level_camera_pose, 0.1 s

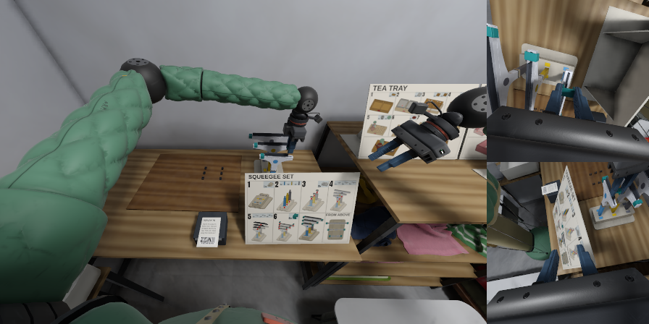R 391 323 347, -62 79 1, 2 0 100, 36. L 197 432 550, -4 100 0, -1 0 -100, 22. Base. Camera 698, 0 68 73, 100 1 0
R598581337438579501502500600036 L549608388496600500499500400022 B500500500

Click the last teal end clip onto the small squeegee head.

L552613388496600500498500400000
